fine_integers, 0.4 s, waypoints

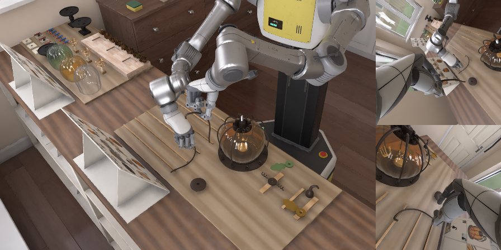R 728 -74 899, 9 -8 -99, 21 98 -6, 8, tips 17 33 123, 18 68 124, 7 47 80, -11 43 71. L 792 84 1173, 31 0 -95, 26 96 9, 0, tips 19 -43 122, 19 -59 123, 7 -47 70, -11 -40 65. Base. Camera 1386 620 1903, -51 -51 -69, -63 77 -10
72828,-7444,89899,3189,30301,-1023,805,1681,3346,12266,1829,6849,12407,663,4692,8000,-1109,4341,7115,79202,8365,117341,3837,28024,647,0,1850,-4333,12182,1947,-5913,12325,671,-4738,6971,-1081,-4030,6502,0,0,0

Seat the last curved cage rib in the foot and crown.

73925,-6938,83277,2371,32877,99,795,1711,3338,12267,1830,6777,12397,658,4710,8029,-1112,4355,7068,75596,13449,114893,10803,26196,91,0,1928,-5290,11803,2114,-4952,11837,665,-4740,6963,-1082,-4022,6500,-24,-17,-3
